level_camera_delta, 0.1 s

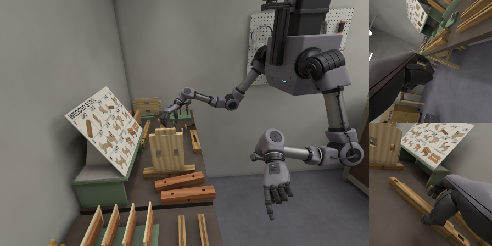R -120 512 1148, -10 94 -33, -80 -28 -54, 54, tips 15 12 124, 24 81 126, 5 81 126, -14 82 122, -35 82 109. L 275 512 461, 24 87 -44, 55 25 80, 0, tips 32 -78 95, 26 -110 121, 5 -40 64, -11 -37 59, -27 -36 55. Base. Camera 1416, -2 40 91, 100 5 0

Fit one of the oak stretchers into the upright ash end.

R484493504494510486501t500500500i500500500m500500500r500500500l500499500 L500500500t500500500i500500500m500500500r500500500l500500500 B500500500
